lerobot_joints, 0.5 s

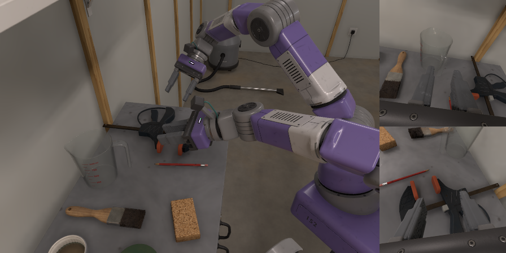R joints 66 24 -29 80 59 83 30, 224 -644 166, 72 19 -66, 49 -81 31, 56. L joints -43 68 34 82 51 -39 105, 382 -447 207, 58 -72 -38, -76 -65 5, 30. Torso joints 249. Camera 631 32 685, -43 -63 -65, -82 57 -2
{"right_j1.pos": 66.0, "right_j2.pos": 24.2, "right_j3.pos": -28.6, "right_j4.pos": 79.8, "right_j5.pos": 58.6, "right_j6.pos": 83.1, "right_j7.pos": 29.9, "right_grip.pos": 60, "left_j1.pos": -42.8, "left_j2.pos": 67.7, "left_j3.pos": 34.4, "left_j4.pos": 81.8, "left_j5.pos": 50.5, "left_j6.pos": -38.9, "left_j7.pos": 104.8, "left_grip.pos": 31, "t1.pos": 248.8}

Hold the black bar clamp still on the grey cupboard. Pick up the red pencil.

{"right_j1.pos": 76.6, "right_j2.pos": 42.3, "right_j3.pos": -25.7, "right_j4.pos": 54.1, "right_j5.pos": 61.1, "right_j6.pos": 94.5, "right_j7.pos": 24.6, "right_grip.pos": 60, "left_j1.pos": -52.4, "left_j2.pos": 77.5, "left_j3.pos": 35.0, "left_j4.pos": 70.7, "left_j5.pos": 78.1, "left_j6.pos": -49.0, "left_j7.pos": 89.1, "left_grip.pos": 31, "t1.pos": 248.8}
